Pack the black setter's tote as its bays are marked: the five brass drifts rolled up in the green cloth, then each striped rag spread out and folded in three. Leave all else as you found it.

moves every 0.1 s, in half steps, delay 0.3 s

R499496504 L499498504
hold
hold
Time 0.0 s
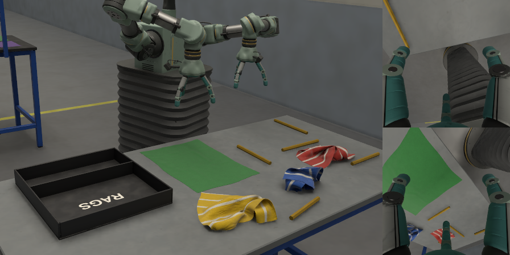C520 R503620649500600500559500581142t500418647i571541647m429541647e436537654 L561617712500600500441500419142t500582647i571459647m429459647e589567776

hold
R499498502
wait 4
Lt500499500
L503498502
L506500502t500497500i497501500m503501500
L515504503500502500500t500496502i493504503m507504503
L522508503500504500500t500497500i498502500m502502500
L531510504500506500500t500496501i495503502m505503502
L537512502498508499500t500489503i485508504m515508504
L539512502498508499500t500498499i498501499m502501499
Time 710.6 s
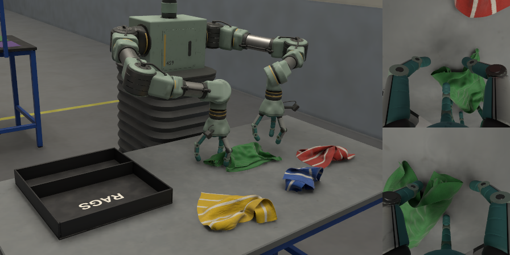C520 R526663615500600500438500579099t500443647i550529647m450529647e461589593 L577652641500600500563500422073t500545647i538478647m462478647e606580705

L487504532t500503500i503498500m497498499
L486516529t500507500i506496500m494496499
L481530526t500503500i503498500m497498500
L480540520t500504500i504498500m496498500
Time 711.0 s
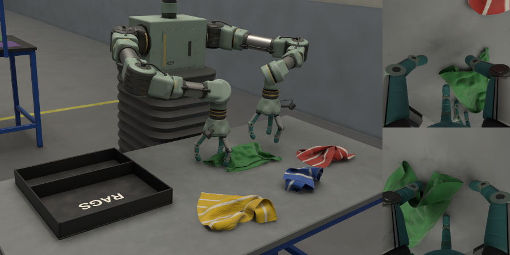C520 R526663615500600500438500579099t500443647i550529647m450529647e461589593 L575652646500600500562500422083t500550647i543475647m457475647e608581708

L481544514
L485538509
L488528507
L492516505
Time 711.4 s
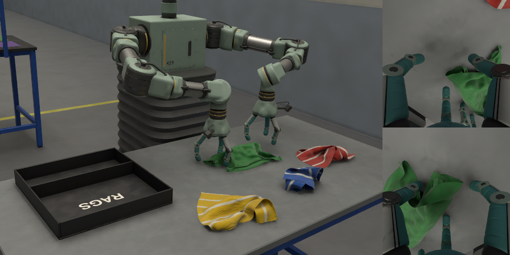C520 R526663615500600500438500579099t500443647i550529647m450529647e461589593 L573656650500600500562500422095t500555647i548472647m452472647e608584710

hold
hold
hold
hold
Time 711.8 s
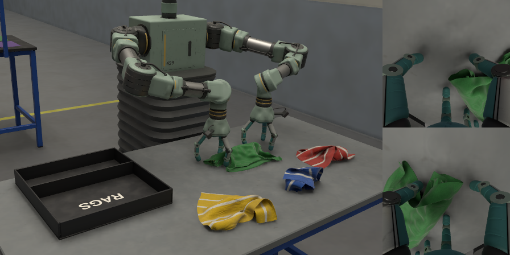C520 R526663615500600500438500579099t500443647i550529647m450529647e461589593 L571662651500600500562500422097t500557647i549472647m451472647e608588709

L497498501
L495498497
L492498495
L488498492
L486500489
L484500487
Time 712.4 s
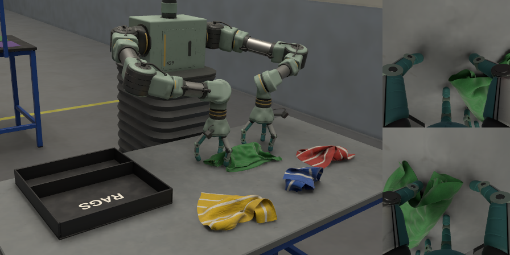C520 R526663615500600500438500579099t500443647i550529647m450529647e461589593 L571662651500600500562500421097t500557647i549472647m451472647e608588709

L483500486
L481500485
L481498485
L480498487
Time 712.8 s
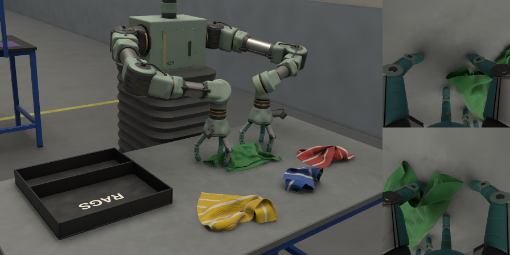C520 R526663615500600500438500579099t500443647i550529647m450529647e461589593 L568663649500600500562500422097t500557647i549472647m451472647e606588706

L480498487
L479498489
L480498487
L480498487
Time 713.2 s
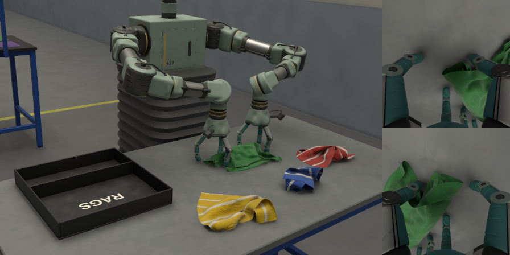C520 R526663615500600500438500579099t500443647i550529647m450529647e461589593 L566663647500600500562500421097t500557647i549472647m451472647e605589704

L480498487
L480496490
L479496489
L479496489
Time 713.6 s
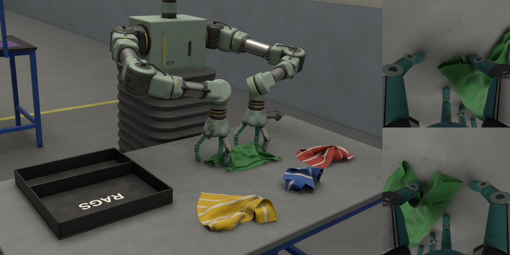C520 R526663615500600500438500579099t500443647i550529647m450529647e461589593 L563663645500600500562500421097t500557647i549472647m451472647e603589700

L480498487
L480498487
L482498488
L484498492
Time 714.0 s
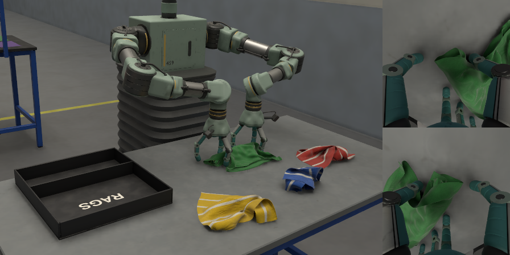C520 R526663615500600500438500579099t500443647i550529647m450529647e461589593 L559663642500600500562500422097t500557647i549472647m451472647e601590697

L487498494
L491496496
L494496498
hold
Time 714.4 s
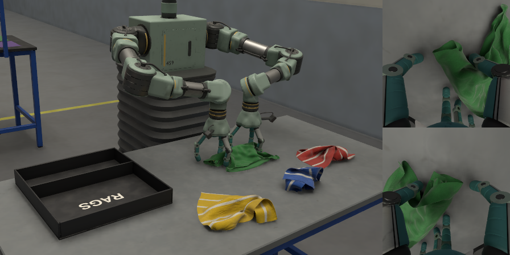C520 R526663615500600500438500579099t500443647i550529647m450529647e461589593 L557663640500600500562500422097t500557647i549472647m451472647e599590695

hold
hold
R499498502 L499500502
R499502502 L499502502
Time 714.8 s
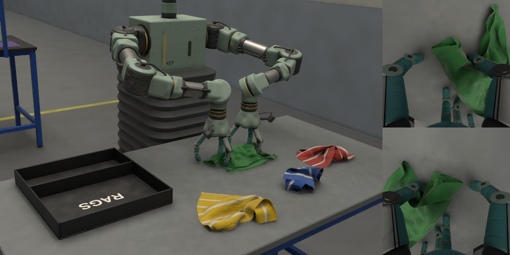C520 R526663615500600500438500579099t500443647i550529647m450529647e461589593 L556663639500600500562500422097t500557647i549472647m451472647e599590694

R499504502 L499506502
R499506502 L499506502
R500506500t500505500i496497500m504497500 L499506502t500494500i496502500m504502500
R501504498 L503506499
R503504495i495497500 L504506498500500500500i495502500m505502500
R504504493i495497500m505497500 L506504494t500497500i495502500m505503500
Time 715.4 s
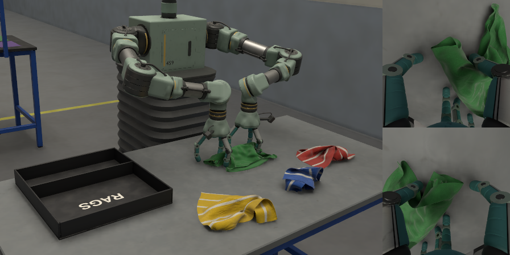C520 R526664615500600500438500578099t500443647i550529647m450529647e461589593 L556663639500600500562500422097t500557647i550472647m451472647e599590693

R505504492i495497500 L507504493t500496500i495503500
R505504492t500496500i495497500m505497500 L507504493t500496500i495503500m504503500
R505504492i495497500 L507506493t500496500i495503500m505503500
R505504492m504497500 L507504493t500496500i495503500
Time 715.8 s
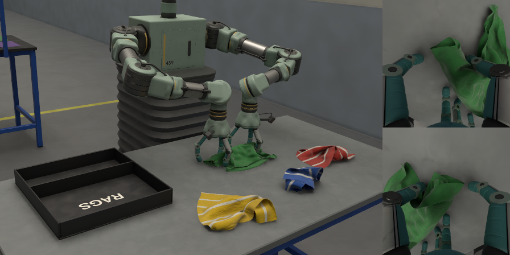C520 R526664614500600500438500578091t500448647i546527646m453528646e461589593 L556663639500600500562500422089t500550647i547472646m454473646e598590693

Ri495497501m504497501 Lt500495500m504503500
R503504495m504497501 L503504495i496504501m504503501
R501504496m504497500 Lt500496501i496504501m504503501
R501504496i496497500 L501504498t500495500m504503500
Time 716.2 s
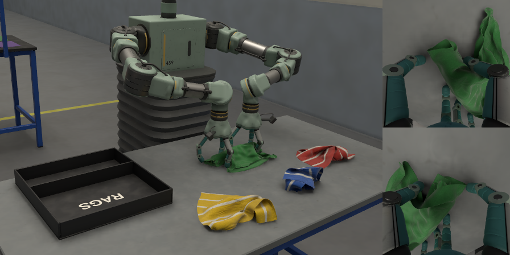C520 R527664613500600500438500578089t500444647i543525646m455527646e461589593 L557663638500600500562500422081t500544646i544474646m457474646e598590693

Rm504497500 Lt500495500i496503500m504503500
R502504497i496496500m504497500 L503506499t500494500i496503500m504503500
Lm504503500
Ri496497500 L500504500t500495500i496503500
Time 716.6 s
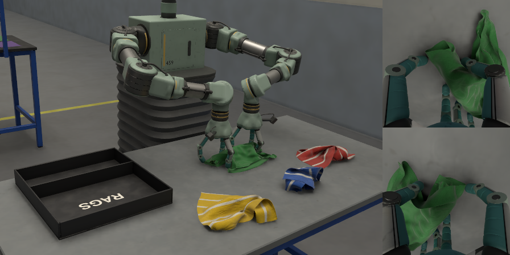C520 R527664612499600500438499578086t500444647i541525646m458526646e462589593 L558663637500600500562500422073t500540647i541476646m460476647e598590693

R502504497i496497500 Lt500494499i496503500m504503500
Rm504496500 L500504500
Ri496497500 Lt500494499i496503500m504503500
R499504497m499498500 L502506501t500494500
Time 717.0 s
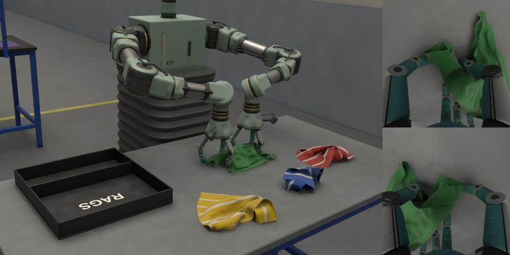C520 R528664612499600500438499578084t500444647i539523646m459526646e462589593 L558663636500600500562499422066t500536647i538478646m463478646e598590692

R499504497 L502504501i496503500
R501504496i496497500 L502506501t500494500i496502500
L502506501t500494499i496502500m499502500
R502504497 L502504501t500493499i496502500
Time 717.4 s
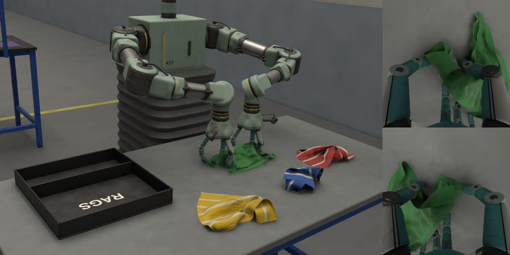C520 R528664612500600500438499578082t500444647i537522646m460525646e462589593 L558663636500600500562500421062t500533647i535479646m464477647e598590692

Ri497497501 Li496502500
L502506501t500493499i496503500m499503500
R501504498i497497501 Lt500499499i496502500m499503500
Ri496497500 L500504500i496502500
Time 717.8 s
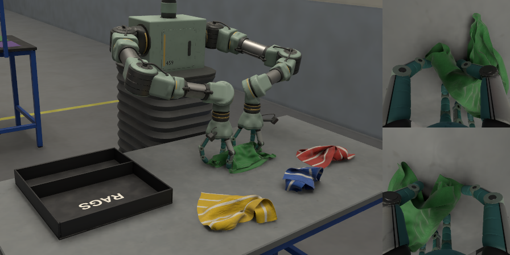C520 R528664611499600500438499578081t500444647i534521646m458526646e462589593 L558663636500600499562499421058t500531647i531482646m464476647e598590692

R502506497i496496500 Li496502500m499503500
R502504497 L500504500i496502500
Ri496497500 L501506498t500500501i496502500
Ri496497500m500499501 Li497502500
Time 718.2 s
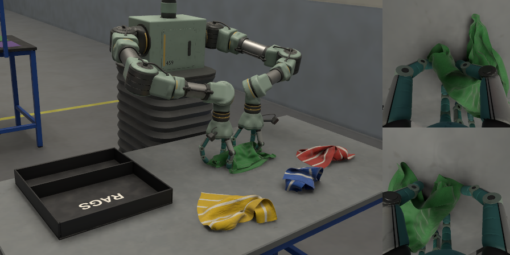C520 R528664611499600500438499579080t500444647i533521647m458525646e462589593 L559663636500600499562500421055t500530647i527484646m463475646e598590692

R503504499i496497500 L501504498i497502500
Lt500501500i497502500m499503500
Ri496497500 Li496503500
hold
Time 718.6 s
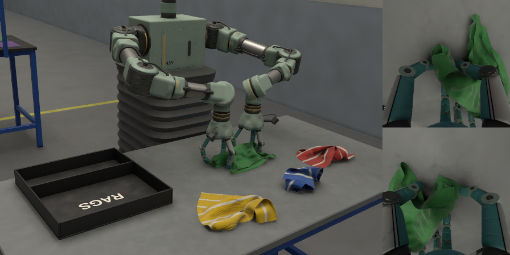C520 R528664611499600500438499578078t500444647i531519646m458526646e462589593 L559663636500600500562500421052t500529647i524486646m463475646e598590692

Lm499503500
R500506500i496497500 Li496503500
hold
R500504500i496497500 L500504500i496503500
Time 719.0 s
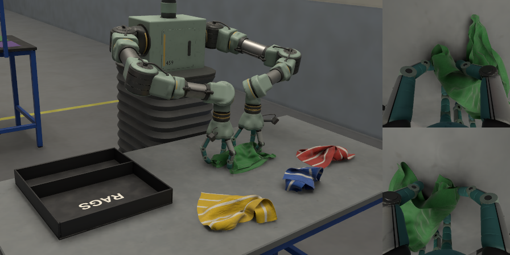C520 R528663611500600500438499578077t500444647i529517646m459526646e462589593 L559663636500600500562500421051t500530647i523486647m462475646e598590692

Rt500505500i495497499m505495500 L500504500500500500500i495503500
Rt500517499i482489493m518487496
Rt500527496i471483485m531480490 Li495504500
Rt500529494i466482481m534478487 Lt500495499i494504498m505504500
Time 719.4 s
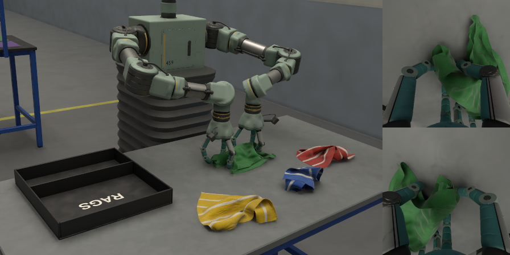C520 R528663611499600500438499578076t500444647i528517647m458526647e462589593 L559663636500600500562500422051t500531647i522487647m462476646e598590692

R502504504t500525493i465485481m529482487 Lt500485495i482512491m518511496
Rt500521493i475487487m518489492 Lt500476489i471518481m530517489
Rt500521493i483487490m512492495 Lt500472487i467521477m531519486
Rt500522493i482486489m514492494 L497502501i468521478m526517488
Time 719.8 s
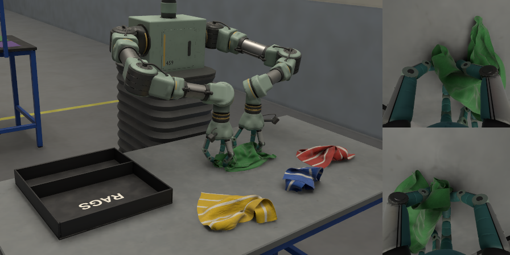C520 R528664610500600500438500579023t500467644i507506638m487508638e462589593 L559663635500600501562500422049t500530647i521487647m463479646e598590692

Rt500523492i482486487m517491491
Rt500524491i482485485m518490490 Lt500473488i473520480
Ri481484483m519489488 Lt500472488
Rt500525490i481484483m520489488
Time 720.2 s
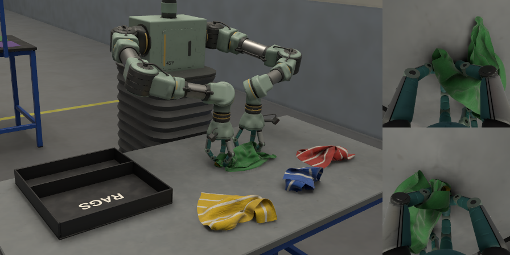C520 R529664610500600500438501579020t500468645i501506641m486508641e462589593 L559663636500600500562500422035t500528646i513488644m476481643e598590692

hold
Lt500472487i473520480m521518489
hold
Ri480484483
hold
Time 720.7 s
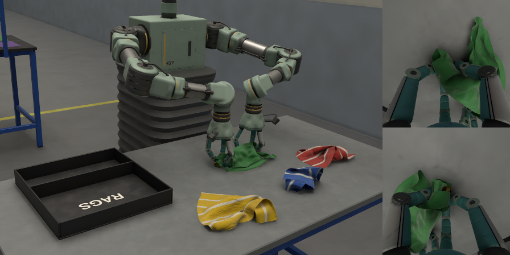C520 R529664610500600499438501579020t500468645i501505641m486508642e462589593 L559663635500600500562500421034t500527646i513488645m476481643e598590692

hold
Rt500526490i480484482m521489487
hold
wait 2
R497504505
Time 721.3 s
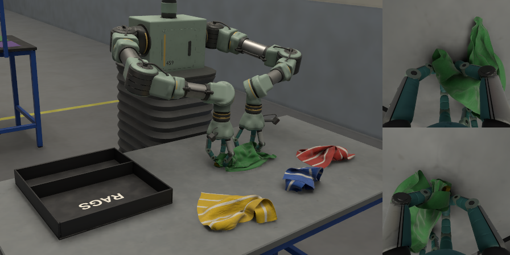C520 R529664610500600500438501579020t500468646i500505642m486508642e462589593 L559663635500600500562500421034t500527646i513488645m477481643e598590692

L494500501
R497500505m521488486 L494496501
R497498505t500526489 L496494499
R498496503 L496492499
R498494503 L496490499
R499492504i480483481m522488486 L496488499
R498488506 L496486499i473520479
R499488504 L497484501t500472487
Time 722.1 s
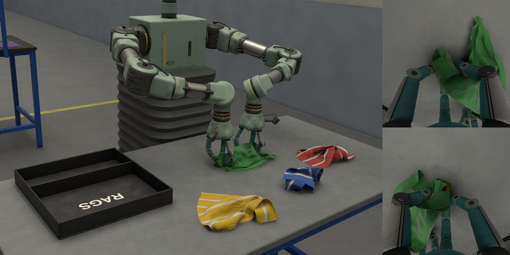C520 R529663610500600500438500579020t500468646i500506642m485508642e462588593 L559663635500600500562500421033t500527646i512488645m477481643e598590692

R499486504 L497484501i473520478
R499484504 L497484501t500472487m520518489
R499482504t500526489i479482480m522487485 L497484501
R499490504t500521491 L497490498t500477489i476519480m516518490
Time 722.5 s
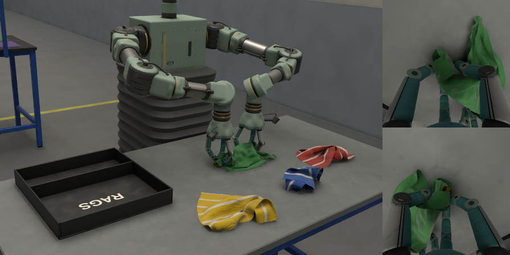C520 R528663610499600500438500579020t500469646i501506643m486508643e462588593 L559662635500600500562500421032t500527646i511488646m478480643e598589692

R503492502i478486481m522490486 L497494498t500482492i483514487m508513495
R503488502t500519491i477485480m523490485 L497490498t500486495i488511492m503510499
R502486504t500519491 L497490498t500489496i493508495m498507501
L498490499t500492498i496506498m494505502
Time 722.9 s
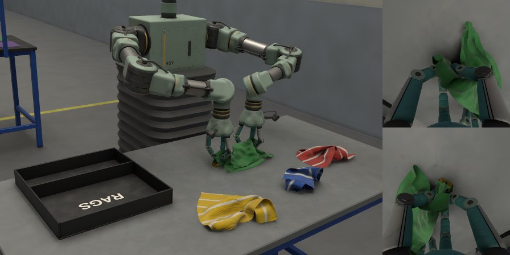C520 R528661610500600500438500579010t500477643i501502642m486504642e462587593 L559660636500600500562500421014t500518644i504494642m487484640e598588692

R502486504t500520491i477485479m524490484 L497490501t500495499i500504500m490502503
Lm492503503
L497492501t500494498i498504499m495503501
R501492503i476484479m525489484 Lm499503500
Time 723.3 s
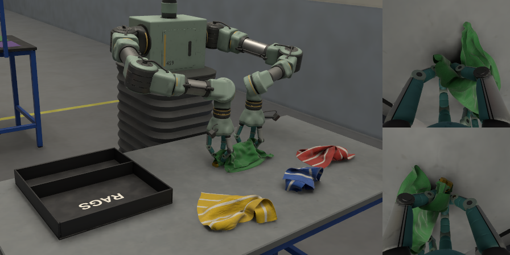C520 R528660610499600500438499579010t500477644i500502643m486504643e462586593 L559660636500600501562500422015t500518645i504494643m486485642e598587692

R501492503t500520490 Lt500492497i495505497m501503499
Ri476484478m525489483 Lt500491497i494506496m502504499
Rt500521490i475484477m526489482
Lt500493498i496505498m500503500
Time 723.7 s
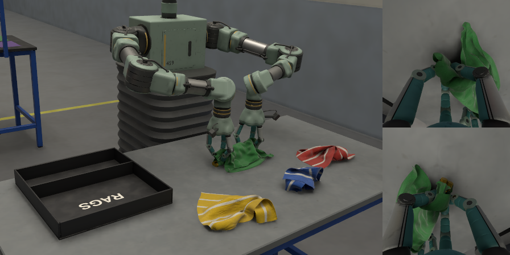C520 R528660610499600500438499578010t500477644i500502643m486505644e462586593 L559659635500600500562500422019t500519646i506494645m479485645e598587692

hold
Lm500503500
Lt500492497i495506497
hold
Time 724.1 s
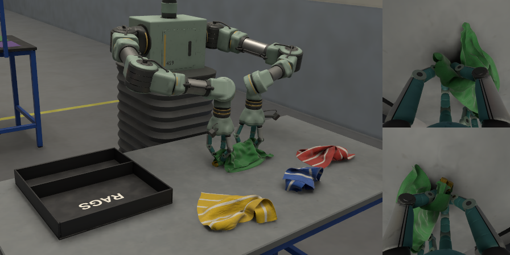C520 R528660610499600500438499578010t500477645i500502644m486505644e462586593 L559659635500600500562500422019t500518647i506494645m480485645e598587692

Lm501504499
hold
hold
hold
hold
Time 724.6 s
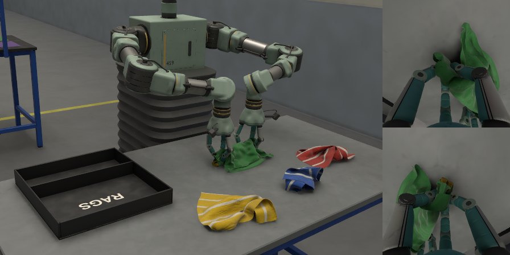C520 R528660610499600500438499578010t500478645i500502644m486505644e462586593 L559659635500600500562500422018t500518647i506494646m480485645e598587692

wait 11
L497494501
R501490503
R501488503 L497490501
R501486503 L497488501
R501486503 L497486501
R500486500 L499484502t500491496i494506496m502504499
R499486502 L498484503t500490496i492507495m503504499
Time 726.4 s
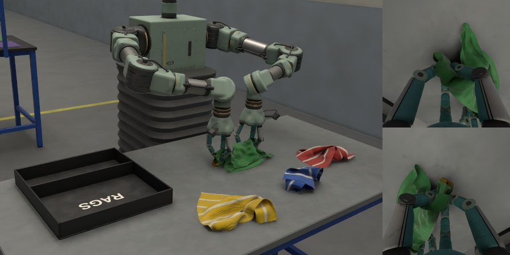C520 R528660610499600500438499578010t500478645i500502644m486505644e462586593 L559659635500600500562500422018t500518647i506494646m480486645e598587692

R499486502 L498484503t500489495i491508494m504504498
R499486502 L498484503t500488495i491508494m504504498
R499486502 L499484502t500487495i490509493m505505498
R499488502 L499482502t500488495i491508494m503504499
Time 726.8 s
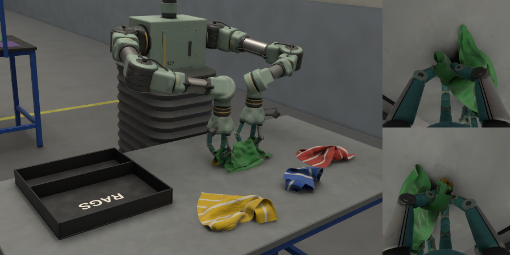C520 R528659610499600500438500578010t500478645i500502644m486505644e462585593 L559657635500600500562500421016t500517647i505494646m481487644e599586692

R499488502 L499484502t500492497i495506497m499502501
R499486502 L498484503t500492497
Lt500491496i494507496m499503500
Lt500490496i493508495m502503499
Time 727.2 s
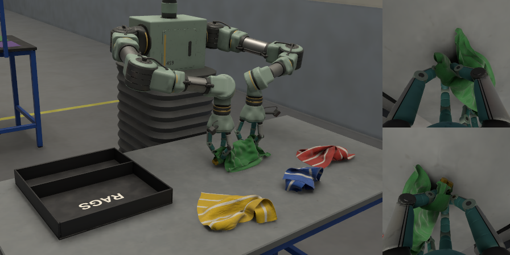C520 R528657610500600500438500578010t500478645i500502644m486505644e462584593 L559656635500600500562500421013t500517647i504494646m483487644e599585692

R498492503 Lt500489495i492508494m503504498
Lt500488495i491509494m504505498
L499494502t500487495i490509493m505505498
Lt500486494i489510492m505506497
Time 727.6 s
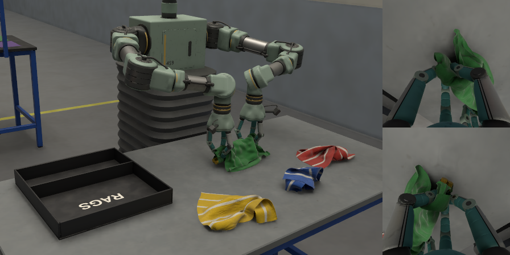C520 R528657610500600500438500578010t500478645i500502644m486505644e462584593 L559654636500600500562500421014t500516648i504494646m482487645e599584692

Lt500485493i488511491m506507496
Lt500484493i486512490m507508496
Lt500483492i486512489m508508495
Li485513488m509509495
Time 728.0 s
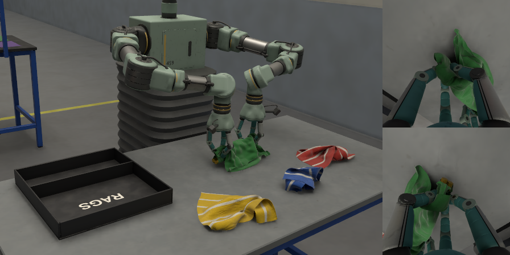C520 R528656610500600500438500578010t500478645i500502644m486505644e462584592 L559654635500600500562500421012t500516648i503494646m484487644e599584692

Lt500482491i484514488m509509495
Lt500481490i483514486m510510494
Lt500480490i482515486m510510494
Lt500479489i481515484m511511493
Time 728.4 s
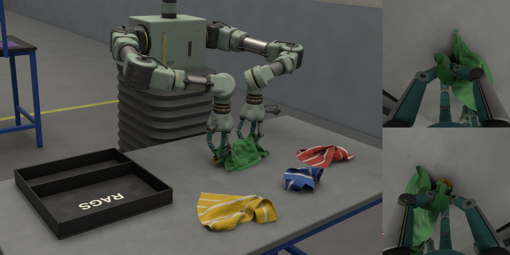C520 R528656610499600500438500578010t500478645i500502644m486505644e462584592 L559654635500600500562500421010t500515648i502494646m487488643e599584692

Lt500478488i481516483m512512492
Lt500477488i480516482m513512491
Lt500477487i479517481m513513491
Lt500476487i478517480m514513490
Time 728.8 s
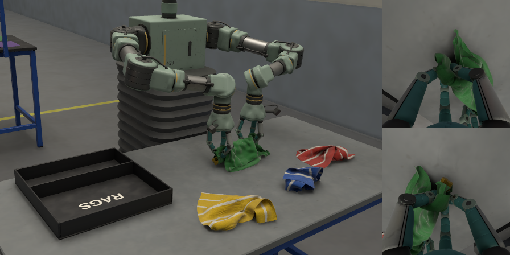C520 R528656610499600500438500578010t500478645i500502644m486505644e462584592 L559654636500600500562500421009t500515648i501495646m488488643e599584692

Lt500475486i477518479m515514489
R499492502 L499492502t500474485i476519478m516515488
R499490502 L499490502i475519477m517515488
R499486502 L499488502t500473484i475519476m518516487
R498484503 L498486503t500472483i474520475m519516486
R498484503 L498484503i473520473m520517485
